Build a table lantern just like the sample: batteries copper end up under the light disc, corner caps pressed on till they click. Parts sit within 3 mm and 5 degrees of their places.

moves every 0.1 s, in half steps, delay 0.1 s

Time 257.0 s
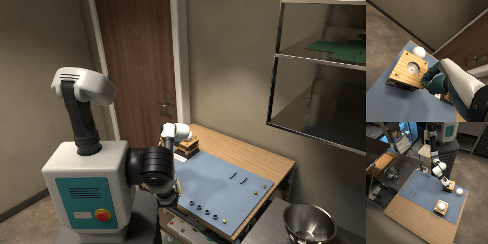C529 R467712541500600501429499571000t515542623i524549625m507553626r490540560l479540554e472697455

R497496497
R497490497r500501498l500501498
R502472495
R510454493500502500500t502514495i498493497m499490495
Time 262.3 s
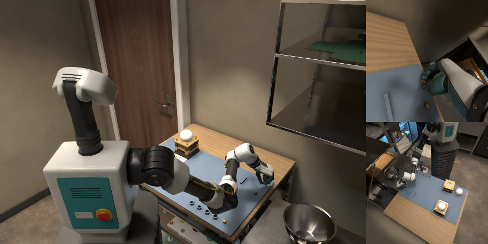C529 R587731511501600500600499504005t515537625i524558625m506555625r490540561l479540555e525685436

R395472530500436500500r500501497l500501498
R388474531499434502500
R390476532499434502500
R390474532499434502500
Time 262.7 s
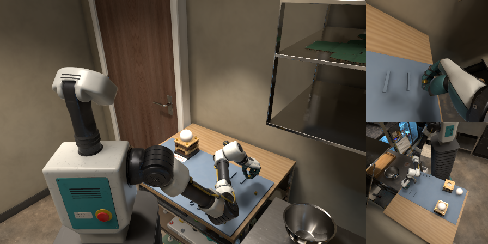C529 R568726516501600500591499542005t515537625i524558625m506555625r490541557l479540552e524689428

R387474533500432500500r499501499l500501499
R387474533502432501500
R387476533501434503500
R390474532499434502500r500502499
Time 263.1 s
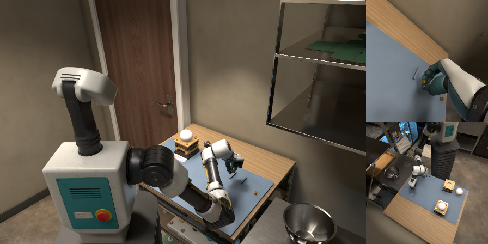C529 R544721523501600500560499580005t515536625i524558625m506555625r490542556l478541551e518693426

R389474534499434502500
R389474534499434502500
R389476534499434502500
R389474534502434501500
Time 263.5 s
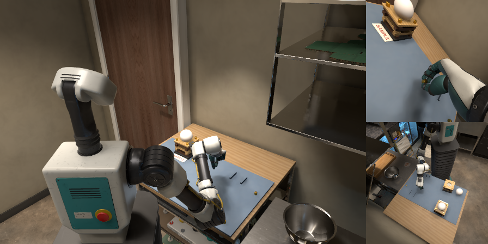C529 R526717529501600500525500597005t515536625i524558625m506555625r490543556l478541551e512696431

R388474531502434501500
R388472531500434500500
R390472532500434500500
R390474532499434502500t500510497
